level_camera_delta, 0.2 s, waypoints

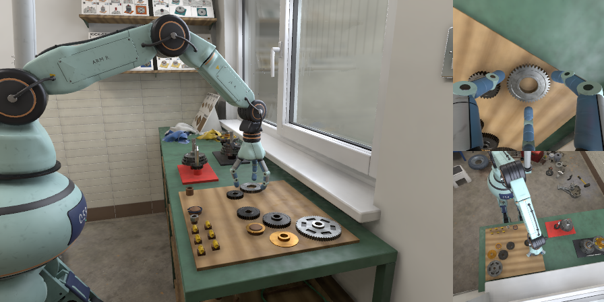R 81 367 956, 0 100 0, 97 0 25, 87, tips 0 -52 146, 44 25 146, -44 26 146. Base. Camera 403, 0 26 97, 100 2 0

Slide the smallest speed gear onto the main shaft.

R500512500500500500476t500514499i484491498m516491498 B500500500
